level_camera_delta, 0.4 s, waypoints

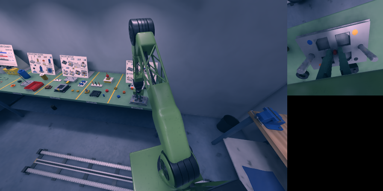R -54 825 736, 0 100 0, -99 0 16, 19. Base. Camera 858, 0 72 69, 100 0 0

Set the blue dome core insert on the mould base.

R498451500500499500500 B500500500
